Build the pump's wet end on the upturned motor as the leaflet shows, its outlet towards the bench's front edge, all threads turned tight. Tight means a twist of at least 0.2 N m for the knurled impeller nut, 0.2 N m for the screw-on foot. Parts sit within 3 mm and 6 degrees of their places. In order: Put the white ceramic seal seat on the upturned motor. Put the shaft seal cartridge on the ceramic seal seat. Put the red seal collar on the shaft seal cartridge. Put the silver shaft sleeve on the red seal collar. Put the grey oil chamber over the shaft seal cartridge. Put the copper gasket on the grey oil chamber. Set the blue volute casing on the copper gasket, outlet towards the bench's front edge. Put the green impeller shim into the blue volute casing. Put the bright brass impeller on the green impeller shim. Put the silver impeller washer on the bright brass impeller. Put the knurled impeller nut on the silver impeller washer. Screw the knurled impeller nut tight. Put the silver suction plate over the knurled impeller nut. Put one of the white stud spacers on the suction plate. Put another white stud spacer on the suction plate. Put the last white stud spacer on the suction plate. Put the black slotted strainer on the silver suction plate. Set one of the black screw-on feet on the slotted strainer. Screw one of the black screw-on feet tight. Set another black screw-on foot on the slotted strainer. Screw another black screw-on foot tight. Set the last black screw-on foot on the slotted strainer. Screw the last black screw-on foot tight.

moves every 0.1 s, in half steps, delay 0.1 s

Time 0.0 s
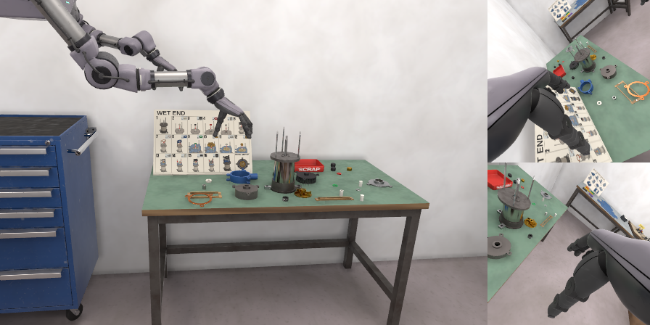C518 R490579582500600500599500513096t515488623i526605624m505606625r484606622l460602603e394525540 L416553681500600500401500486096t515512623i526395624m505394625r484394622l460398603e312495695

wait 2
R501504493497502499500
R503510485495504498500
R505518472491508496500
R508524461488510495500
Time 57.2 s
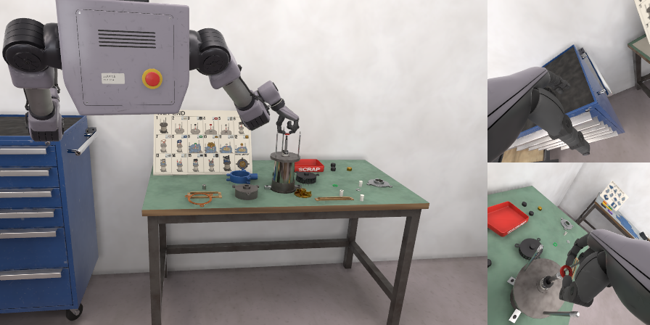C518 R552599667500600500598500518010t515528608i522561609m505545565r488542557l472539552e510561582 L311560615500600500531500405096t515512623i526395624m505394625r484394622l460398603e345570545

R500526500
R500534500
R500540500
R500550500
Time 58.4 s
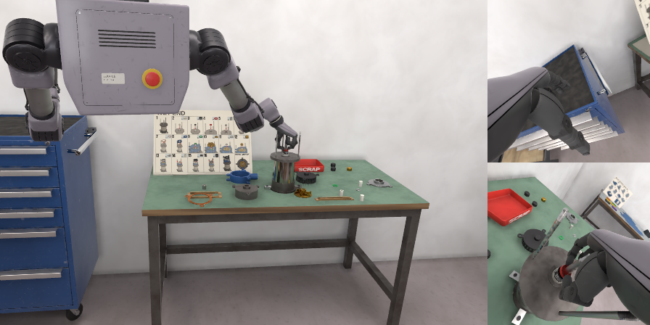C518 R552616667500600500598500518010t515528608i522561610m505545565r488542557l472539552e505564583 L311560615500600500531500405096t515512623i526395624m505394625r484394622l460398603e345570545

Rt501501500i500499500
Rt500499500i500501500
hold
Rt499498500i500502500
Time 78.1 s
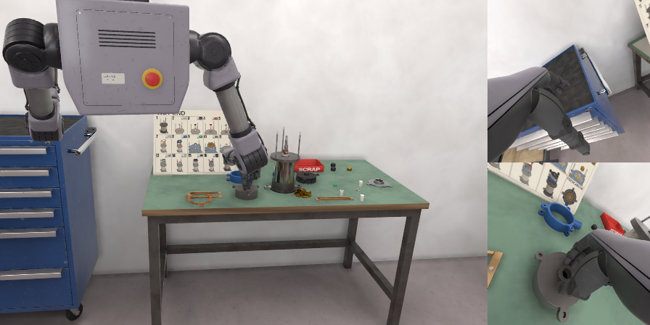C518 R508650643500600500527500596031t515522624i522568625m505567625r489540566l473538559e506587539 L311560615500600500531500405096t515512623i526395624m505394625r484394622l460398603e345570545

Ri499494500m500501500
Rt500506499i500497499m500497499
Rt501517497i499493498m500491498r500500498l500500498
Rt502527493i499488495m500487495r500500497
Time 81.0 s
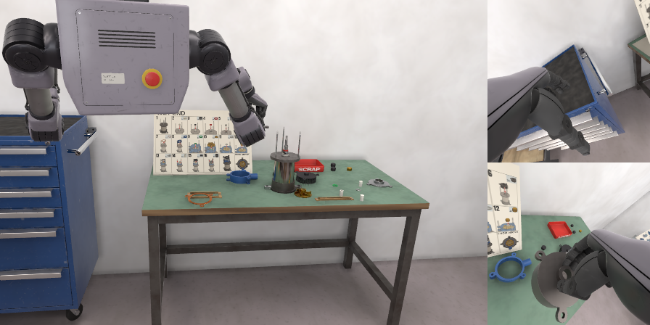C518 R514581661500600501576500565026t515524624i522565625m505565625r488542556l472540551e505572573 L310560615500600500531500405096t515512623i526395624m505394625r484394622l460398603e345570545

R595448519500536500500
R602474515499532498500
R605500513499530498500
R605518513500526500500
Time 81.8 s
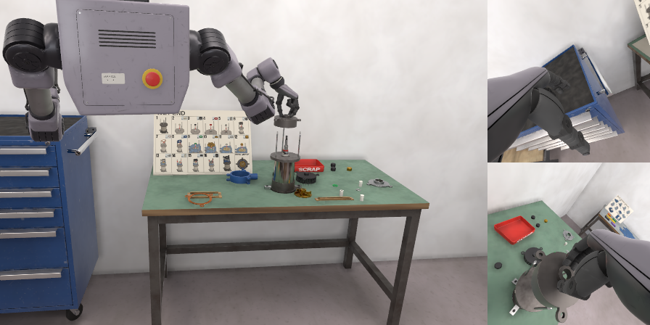C518 R550575668499600500596501529026t515524624i522565625m505565625r488542556l472540551e514555584 L311560615500600500531500405096t515512623i526395624m505394625r484394622l460398603e345570545

hold
hold
hold
hold
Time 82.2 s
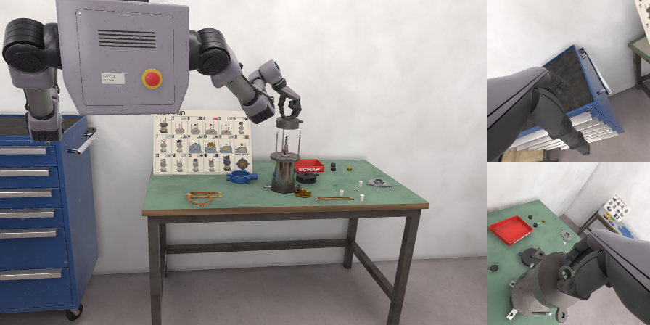C518 R551576668500600500596500528026t515524624i522565625m505565625r488542556l472540551e514555584 L310560615500600500531500405096t515512623i526395624m505394625r484394622l460398603e345570545

R501498502
hold
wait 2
R501518502498500501500
R502540504496498500500
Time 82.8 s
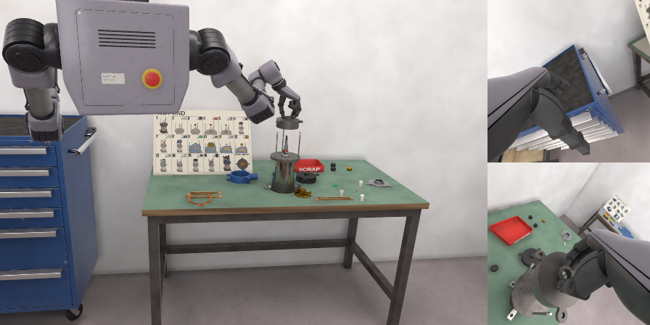C518 R551577668500600500596500528026t515524624i522565625m505565625r488542556l472540551e514555584 L310560615500600500531500405096t515512623i526395624m505394625r484394622l460398603e345570545

R501548502i499486496m500485493r500501500l500501500
R500542500
R500530500
R500522500
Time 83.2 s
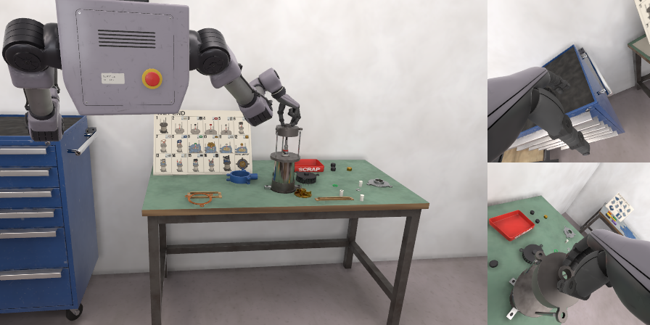C518 R552587668500600498596501529026t515524624i522565625m505565625r488543556l472540551e512558583 L311560615500600500531500405096t515512623i526395624m505394625r484394622l460398603e345570545

R501518502
R501524502
R500534500
R500540500
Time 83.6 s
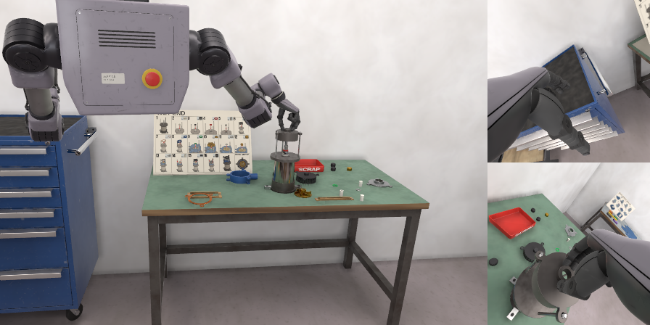C518 R552591669500600498596501529026t515524624i522565625m505565625r488543556l472541551e512559583 L311560615500600500531500405096t515512623i526395624m505394625r484394622l460398603e345570545

R500548500
R501554502
R500556500
R500552500
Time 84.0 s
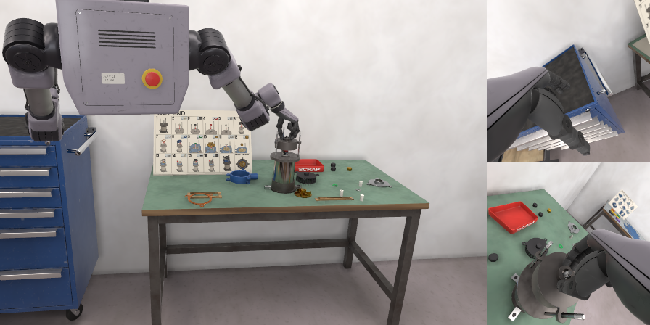C518 R552602669500600498596501529026t515524624i522565625m505565625r488543556l472541551e510561582 L310560615500600500531500405096t515512623i526395624m505394625r484394622l460398603e345570545

R500540500
R501528502
R501510502
hold
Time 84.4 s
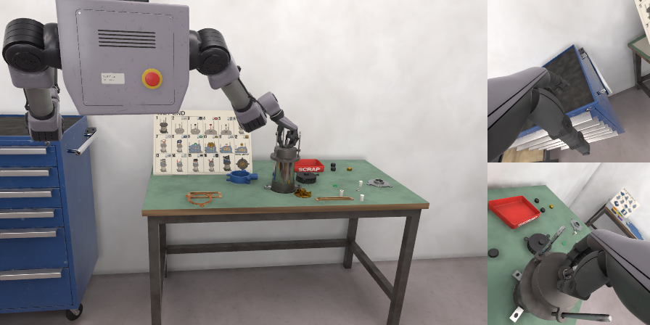C518 R552610668500600498596501529026t515524624i522565625m505565625r488543556l472541551e507563582 L310560615500600500531500405096t515512623i526395624m505394625r484394622l460398603e345570545

hold
R500500500t502522494i499490497m500489495
Rt501507499i500496499m500496499
Rt500499500i500501500m500501500
hold
Ri500501500m500501500
Rt500500499i500501500m500501500
Rt500498500i500503500m500503500
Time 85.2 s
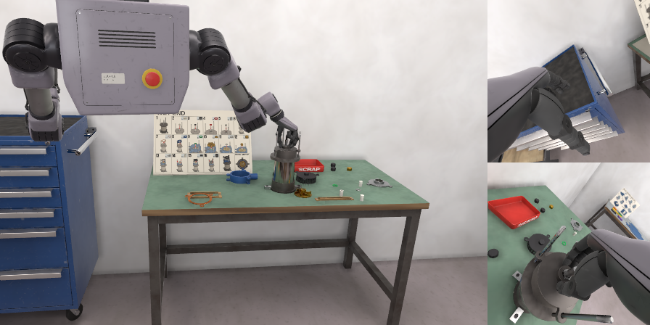C518 R552610669500600498596500529030t515521624i522566626m505567625r488543556l472541551e507563582 L311560615500600500531500405096t515512623i526395624m505394625r484394622l460398603e345570545

Rt500494500i501509500m500508500r500499503l500499502
Ri501511499r500499505l501498505
Rt500498500i501510499r500499505l501497505
R500498500t500501500i500503500m500501500r500499505l500498506
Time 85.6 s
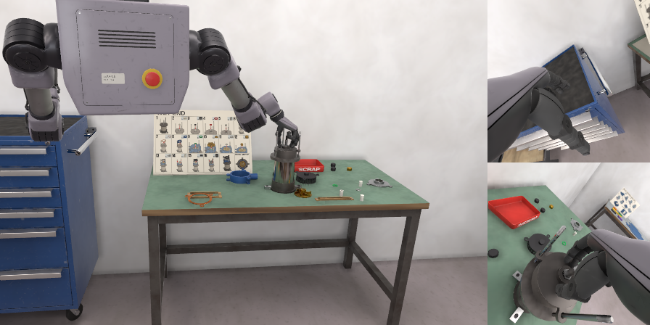C518 R552610669500600498596500529044t515516624i523576625m505575625r488542560l473539554e507563582 L311560615500600500531500405096t515512623i526395624m505394625r484394622l460398603e345570545

R500486500t500502500i500498501r500499505
R500470500r500499504l500500503
R501450502t500501500r500499503
R500434500
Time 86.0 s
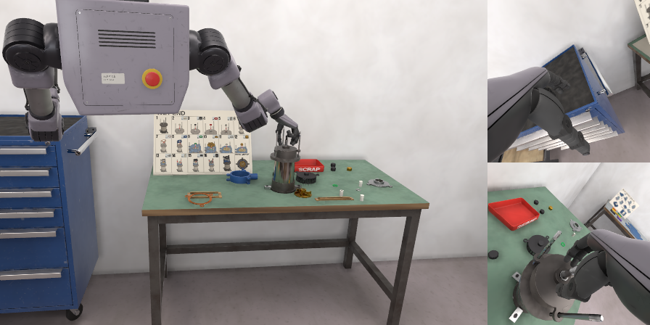C518 R552606668500600498596500529042t515518624i523575626m505575625r489541565l473537559e508563582 L311560615500600500531500405096t515512623i526395624m505394625r484394622l460398603e345570545

R500420500503500501500
R502420499
R500430500
R500444500
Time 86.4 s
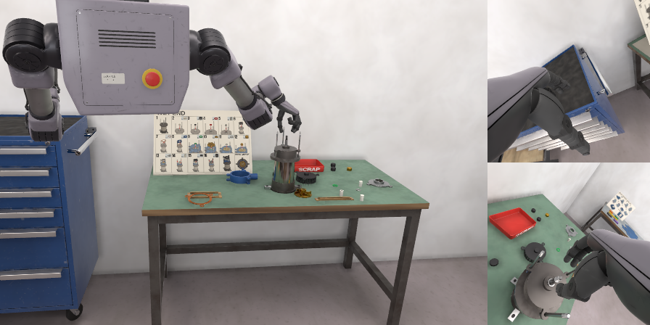C518 R552590668500600500596500529042t515518624i523575626m505575625r489540566l473537559e512560582 L311560615500600500531500405096t515512623i526395624m505394625r484394622l460398603e345570545

R500470500
R500490500500500500500
hold
hold
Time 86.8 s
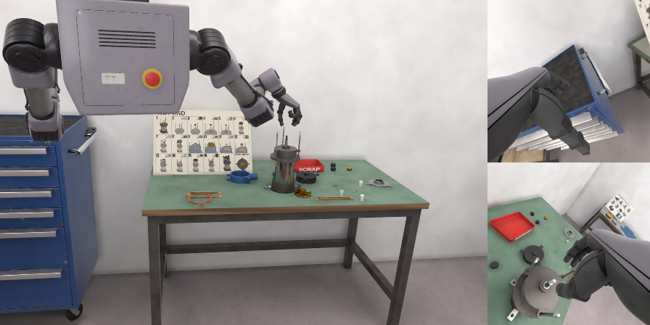C518 R552585669500600500596500529042t515518624i523575626m505575625r489540566l473537559e513558583 L311560615500600500531500405096t515512623i526395624m505394625r484394622l460398603e345570545

hold
Rt500497501i501504501m500496498
Rt499488502i501514502m500482487
Rt500477500i502523500m500470467
Rt500474498i502524498m500475458
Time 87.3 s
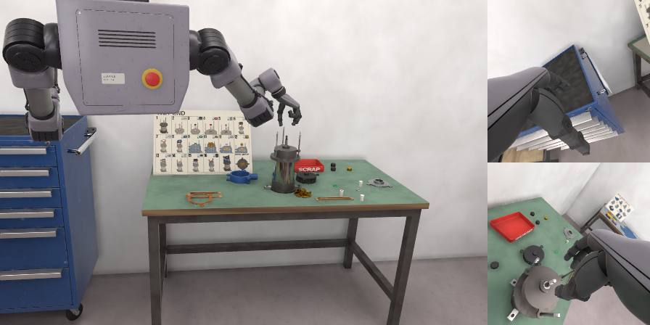C518 R552585669500600500596500529050t514507626i524589628m505556611r489540566l473537559e513558583 L311560615500600500531500405096t515512623i526395624m505394625r484394622l460398603e345570545

Rt501481497i502516497m500488464
Rm500498485
Rm500499494
Rm500500497
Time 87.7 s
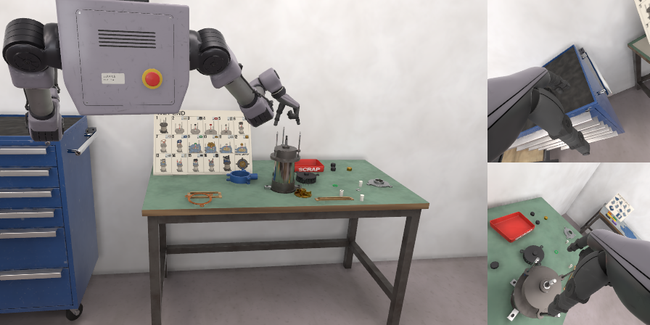C518 R552585669500600500596500529071t515489623i526605625m505544578r489540566l473537559e513558583 L311560615500600500531500405096t515512623i526395624m505394625r484394622l460398603e345570545

R495500498500498500500t500506501i500498500
R466502489500490500500t500510501i500495501
R434504479500480500500t499512501i499492501
R409516467500472500500t500511498i499491500
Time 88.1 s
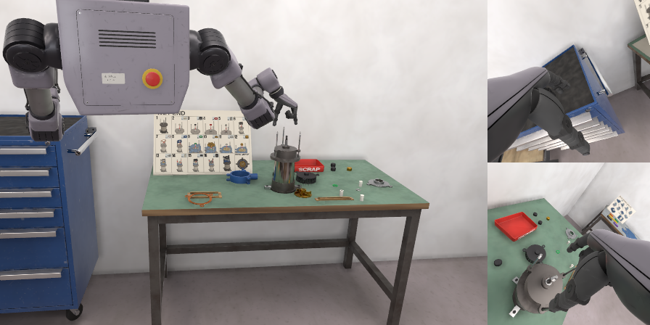C518 R547585667500600500594500533062t515496624i525601625m505544575r489540566l473537559e513559581 L311560615500600500531500405096t515512623i526395624m505394625r484394622l460398603e345570545

R397526461501466502500t500511493i499490500
R395538457499462503500t500511489i499490496
R397544454498460501500t500511486i499490491
R403552452498462501500t500510490i499490487
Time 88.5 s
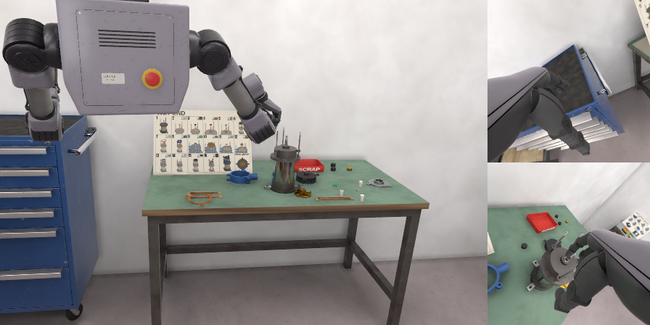C518 R527590659500600500584499555040t515511616i524587624m505544575r489540566l473537559e514570570 L311560615500600500531500405096t515512623i526395624m505394625r484394622l460398603e345570545

R406558449499460503500t500505495i499491488
R412562448499460503500t500503499i499491493
R416566446501460502500t500503500i500496497
R419568444501460502500i500497499
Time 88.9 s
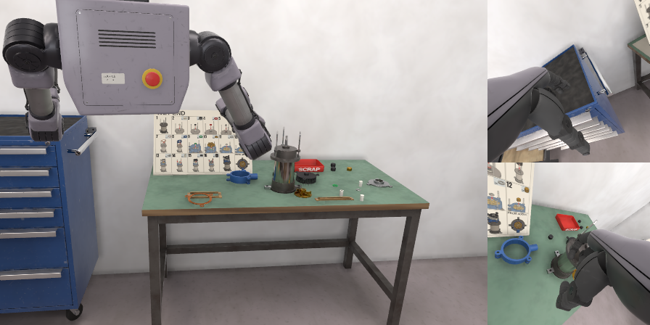C518 R506604647500600501563499578025t515519609i523574610m505544575r489540566l473537559e509582552 L311560615500600500531500405096t515512623i526395624m505394625r484394622l460398603e345570545

R423570442498460501500t500503499
R426572440498460501500t500505499i499495499m500500498r500500498l500500499
R429572441499462503500t500499500i500499500m500500499r500500499l500500501
R428574439501462502500t500503499i499496499m500500499r500500499l500500499
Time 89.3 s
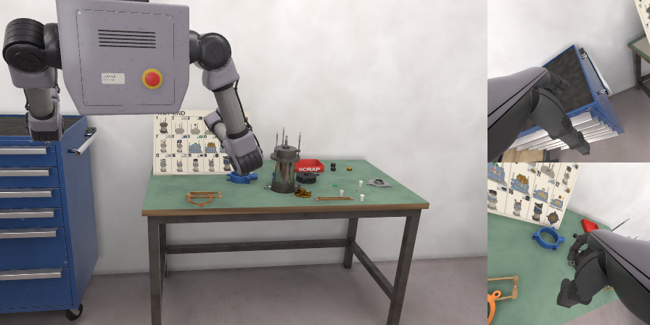C518 R493617637500600500542500591020t515523608i523571609m505544574r489540565l473538559e503588539 L310560615500600500531500405096t515512623i526395624m505394625r484394622l460398603e345570545

R430572438501462502500t500498500i500501500m500500501r500500501l500500501
R432572437500462500500
R432574439500464500500i500502501
R432580439499464503500
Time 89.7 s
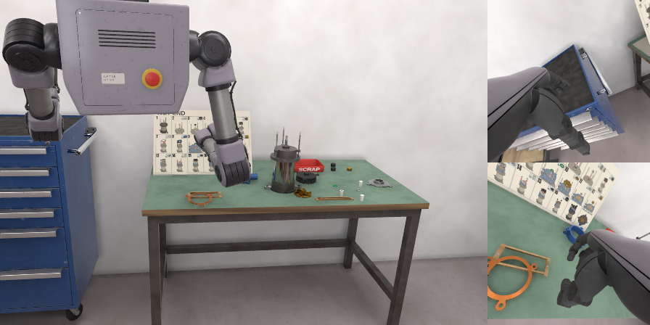C518 R478631624501600500516500599021t515521608i523571609m505544574r489540566l473537560e493592522 L311560615500600500531500405096t515512623i526395624m505394625r484394622l460398603e345570545

R437578443499464503500
R455572459500470500500
R470562473500478500500
R483538486501486502500
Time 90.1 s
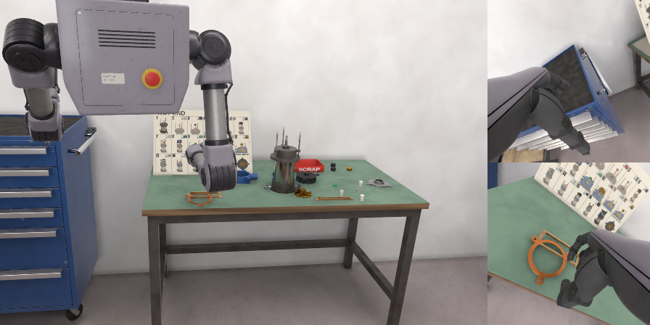C518 R467647613501600500493500600022t515521608i523572610m505544574r489540566l473537560e483593510 L310560615500600500531500405096t515512623i526395624m505394625r484394622l460398603e345570545

R495514496
hold
hold
R494522501503500501500
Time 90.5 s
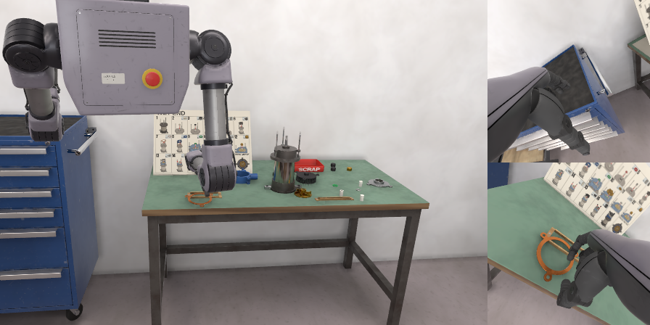C518 R466650612500600500488500599022t515521608i523572610m505544574r489540566l473537560e482593509 L311560615500600500531500405096t515512623i526395624m505394625r484394622l460398603e345570545

R488546500508500502500
R485556497510500501500
R487552498507500501500
R494540501
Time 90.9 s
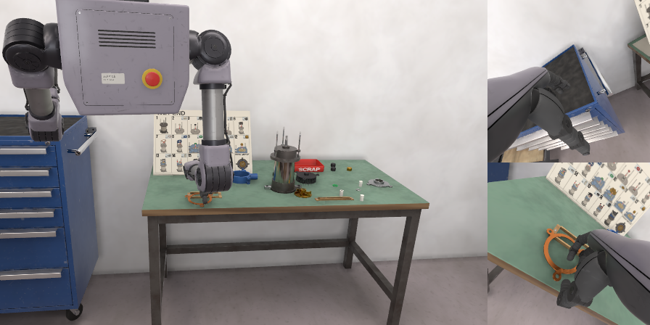C518 R463659612499600505488495599022t515521608i523572610m505544574r489540566l473537560e480593508 L310560615500600500531500405096t515512623i526395624m505394625r484394622l460398603e345570545

R498526501503500501500
R500514500
hold
hold
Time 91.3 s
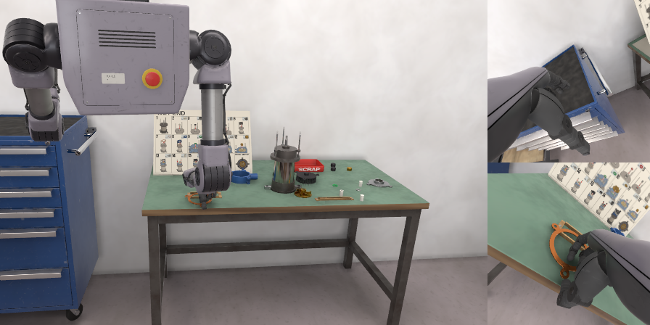C518 R463664613499600506488493599022t515521607i523572610m505544574r489540566l473537560e479593509 L311560615500600500531500405096t515512623i526395624m505394625r484394622l460398603e345570545

R500502500t500501501i500498500
Rt500505501i500495500
hold
Ri499495500
Ri499495500
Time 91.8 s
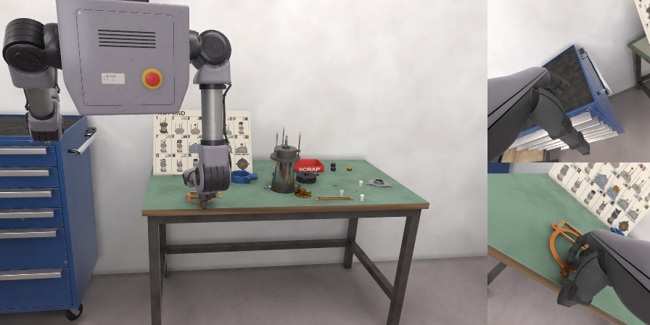C518 R463664613499600506488494599017t515524608i523568610m505544574r489540566l473537560e479593509 L311560615500600500531500405096t515512623i526395624m505394625r484394622l460398603e345570545

Ri499495500
Rt500502501i500495500
Rt500503501i500495500
Rt500502501i500499500
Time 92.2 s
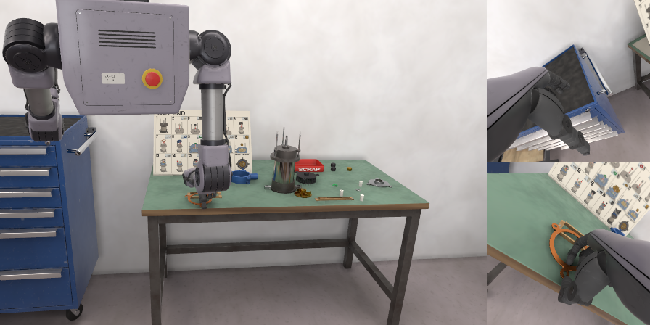C518 R463663613499600506488493599012t515526608i522562610m505544574r489540566l473537560e479593509 L311560615500600500531500405096t515512623i526395624m505394625r484394622l460398603e345570545

Rt501504499i500496498m500500499r500500499l500500499
Rt501508497i500492495m500500497r500500497l500500497
Rt501512496i499489494
Rm500500497r500500497
Rt501513495i499488494m500500497r500500497l500500498
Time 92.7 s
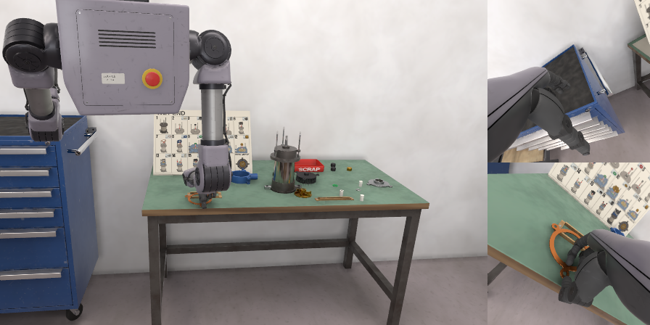C518 R463663613499600507488493599011t515526608i522561609m505544572r489540563l473538557e479593509 L311560615500600500531500405096t515512623i526395624m505394625r484394622l460398603e345570545

Rm500500497l500500498
Rm500500497r500500497l500500498
Rm500500497r500501497l500500498
R500504500497500499500
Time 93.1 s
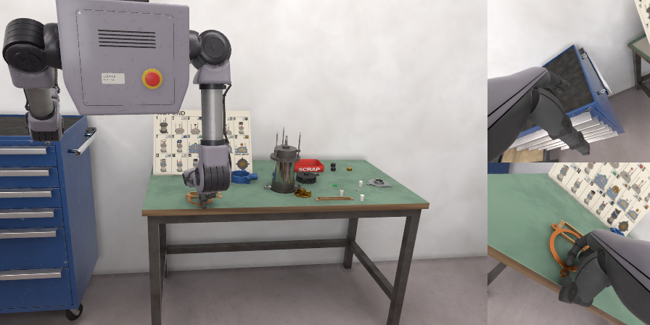C518 R463663613499600507488493599011t515526608i522561609m505544568r489540560l473538555e479593509 L311560615500600500531500405096t515512623i526395624m505394625r484394622l460398603e345570545

R501502502485500497500m500500497r500501498l500501498
R500502504473500496500
R499500503477500499500t502513495m500500497r500501498l500501498
R500500500491500500500
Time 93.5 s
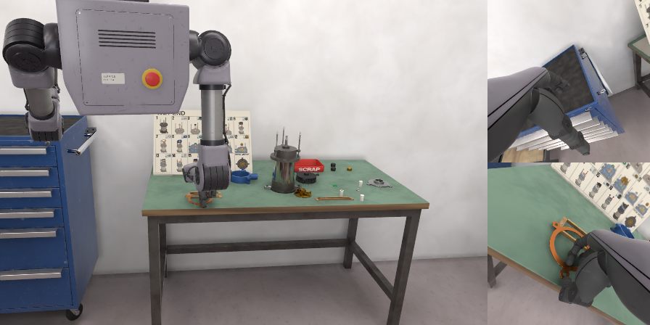C518 R463663613500600495488505599011t515526610i522560608m505544565r488541557l473538553e478594513 L310560615500600500531500405096t515512623i526395624m505394625r484394622l460398603e345570545

R502494495513500500500t502514493i499490496m500501498r500501499l500501498
R502488495526500502500
R500478496514500501500
R501468502498500501500
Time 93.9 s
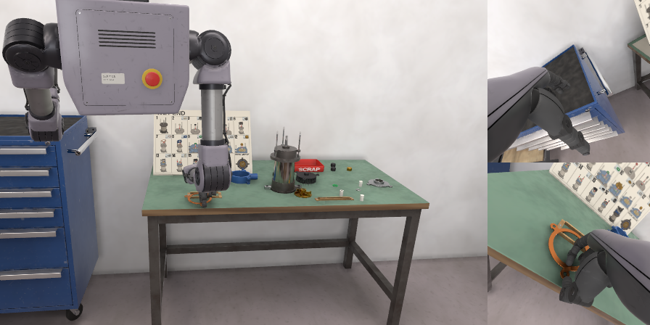C518 R463662612499600504488496599011t514527609i522561610m505545562r488542556l472539551e479593510 L311560615500600500531500405096t515512623i526395624m505394625r484394622l460398603e345570545

R506450511493504499500
R515438515495508498500
R533424523497514499500
R550410534500520500500
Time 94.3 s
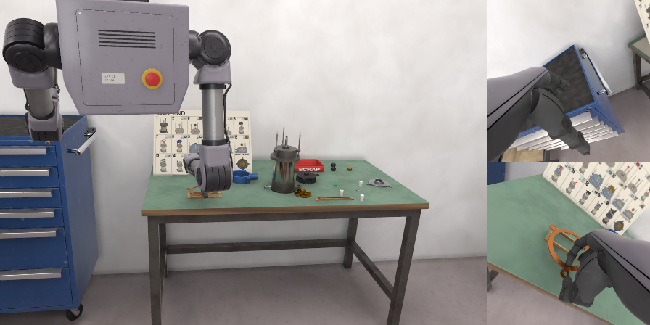C518 R465652614500600500492500600011t514527609i522561610m505545562r488543556l472539551e480593510 L310560615500600500531500405096t515512623i526395624m505394625r484394622l460398603e345570545

R561404542500526500500
R562408543500528500500
R562410546500530500500
R563408548500532500500
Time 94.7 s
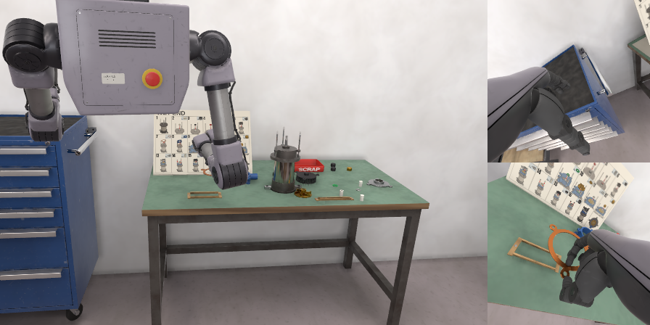C518 R477632622499600500511500599011t514527609i522561610m505545562r488543556l472539551e491593517 L311560615500600500531500405096t515512623i526395624m505394625r484394622l460398603e345570545

R563406548499534498500
R563408548499534498500
R563408548499536498500
R565410549499536498500
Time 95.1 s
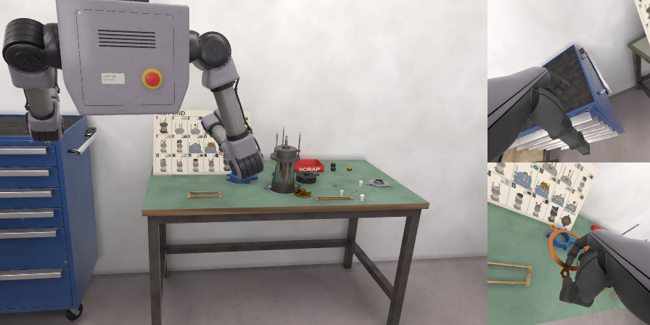C518 R490613632499600500534500594011t514527609i522561610m505545562r488543556l472539551e503589531 L310560615500600500531500405096t515512623i526395624m505394625r484394622l460398603e345570545

R567414548500536500500t504513494l500501500
R570418549500538500500
R577424549501540497500
R582432551501538497500
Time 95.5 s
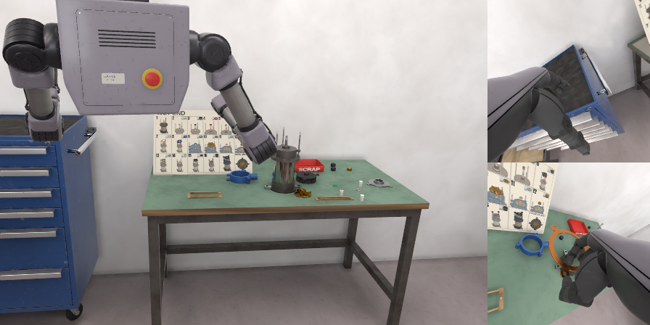C518 R504596642499600500558501581011t515527609i522561610m505545562r488543556l472540551e514581548 L311560615500600500531500405096t515512623i526395624m505394625r484394622l460398603e345570545

R593446549499538498500
R601462547500536500500
R605482543500532500500
R608498539501528497500
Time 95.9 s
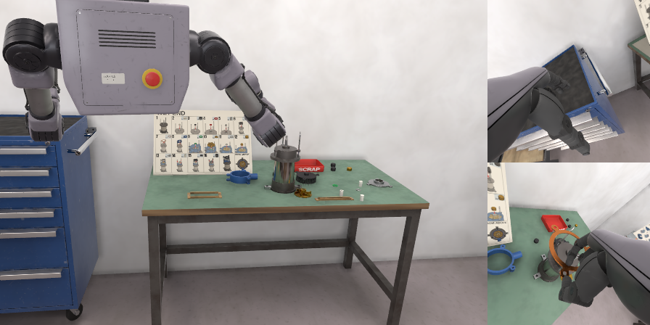C518 R524586652499600500578501563011t515527609i522561610m505545562r488543556l472540551e521570561 L311560615500600500531500405096t515512623i526395624m505394625r484394622l460398603e345570545

R594512531501520497500
R573518522502514499500
R541516512
R514506504501502497500
